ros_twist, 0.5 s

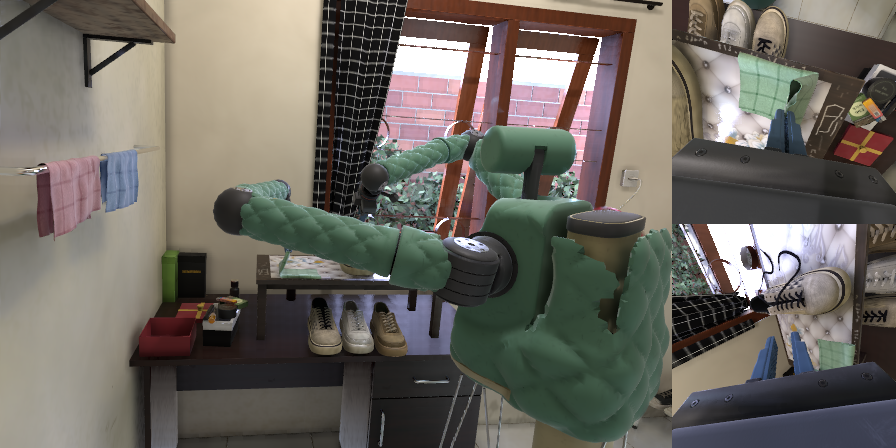R 667 -47 1182, 58 -40 -71, -59 40 -70, 20. L 840 138 1044, -11 -17 -98, 55 81 -20, 2. Base. Camera -438 1146 1457, 71 -68 -19, -69 -73 6

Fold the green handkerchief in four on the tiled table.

right_twist: {linear: {x: 0.001, y: -0.002, z: 0.000}, angular: {x: 0.00, y: 0.00, z: 0.00}}
right_gripper: {position: 0.020}
left_twist: {linear: {x: -0.090, y: -0.127, z: -0.087}, angular: {x: 0.63, y: -0.43, z: 0.00}}
left_gripper: {position: 0.000}
cmd_vel: {linear: {x: 0.000, y: 0.000}, angular: {z: 0.000}}
